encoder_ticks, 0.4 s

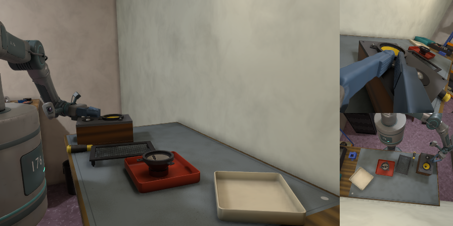R joints -88 90 45 -64 109 -41, 261 563 913, 83 -56 -5, -56 -83 3, 6. Torso joints 280. Base. Camera 365 -644 1140, 18 96 -19, 98 -19 -2
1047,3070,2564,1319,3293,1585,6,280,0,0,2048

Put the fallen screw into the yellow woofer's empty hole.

1048,3036,2603,1320,3290,1589,4,280,0,0,2048
